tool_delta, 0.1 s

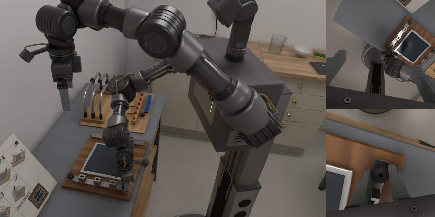R -94 1002 817, 0 100 0, 34 0 -94, 27. L -240 461 688, 0 100 0, -21 0 98, 110. Base. Camera 1054, 4 58 81, 100 -7 0

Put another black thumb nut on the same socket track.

R500500500500500500510 L500500500 B500500500
